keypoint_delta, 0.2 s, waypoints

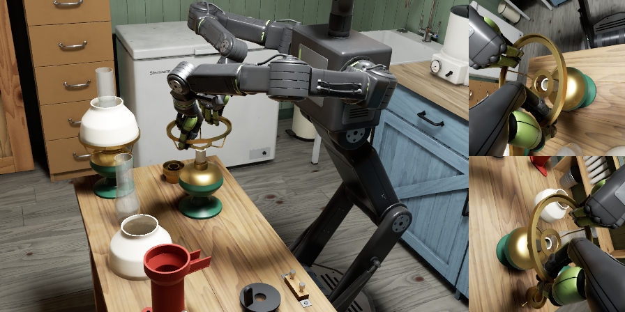R -34 675 1460, -6 95 30, -48 24 -85, 0, tips 15 37 124, 23 49 124, 6 48 123, -10 43 56, -22 42 51. L -116 677 1305, -30 94 -16, -38 -27 -88, 0, tips 14 -38 124, 23 -50 125, 6 -46 124, -10 -43 56, -22 -42 51. Base. Camera 939, 2 48 88, 100 -4 0

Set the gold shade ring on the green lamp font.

R499499499500501499500501499t500511497i499498499m500499500r500499501l501498501 L500500502502501501502501501t499488496i499501498m500504498r500500500l500501500 B501500499
